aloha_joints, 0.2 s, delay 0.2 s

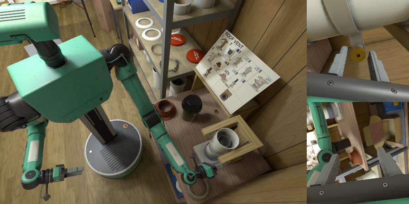R joints -35 3 26 134 80 -88 16, 287 -220 922, 38 81 -44, -22 -38 -90, 68. L joints 36 0 -12 47 -84 -78 165, 757 390 912, 35 94 0, 37 -13 92, 38. Torso joints 734. Base. Camera 665 -17 1813, -43 35 -83, 65 76 -1
[0.634, 0.004, -0.211, 0.812, -1.466, -1.368, 2.877, 0.35, -0.611, 0.046, 0.451, 2.333, 1.394, -1.530, 0.281, 0.62, 0.734, 0.000, 0.000, 0.000]

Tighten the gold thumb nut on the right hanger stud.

[0.635, 0.004, -0.211, 0.809, -1.466, -1.368, 2.877, 0.11, -0.611, 0.046, 0.451, 2.333, 1.394, -1.530, 0.281, 0.62, 0.734, 0.000, 0.000, 0.000]
